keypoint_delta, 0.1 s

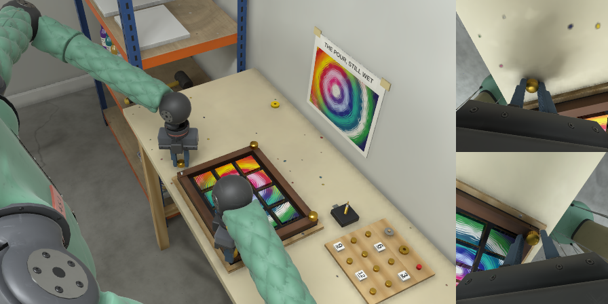R 4 981 659, 0 100 -1, -36 -1 -93, 35. L -150 1015 997, 0 100 0, 100 0 -4, 24. Base. Camera 1029, -1 70 72, 100 1 0

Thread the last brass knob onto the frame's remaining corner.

R500500500494500501507500497 L499494500477500500525500498 B500500500
